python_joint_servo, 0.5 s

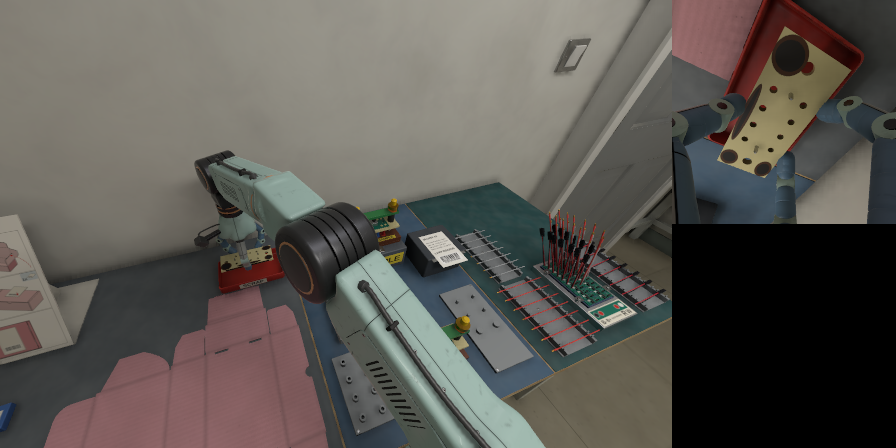R joints -22 49 44 -4 77 23, 605 240 66, 0 0 -100, 100 -1 0, 63, tips 0 -43 145, 31 20 144, -31 20 145. Torso joints 153. Base. Camera 61 181 611, 70 -26 -66, -34 -94 0
arm.servo_j([-0.376, 0.848, 0.764, -0.072, 1.349, 0.397])
arm.gripper.move(0.063)
arm.move_thumb(0.000, -0.043, 0.145)
arm.move_index(0.031, 0.020, 0.144)
arm.move_middle(-0.031, 0.020, 0.145)
torso.move(0.153)
base.move(0.000, 0.000, 0.000)

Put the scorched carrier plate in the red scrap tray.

arm.servo_j([-0.375, 0.854, 0.799, -0.072, 1.304, 0.398])
arm.gripper.move(0.048)
arm.move_thumb(0.000, -0.035, 0.144)
arm.move_index(0.027, 0.015, 0.143)
arm.move_middle(-0.028, 0.016, 0.144)
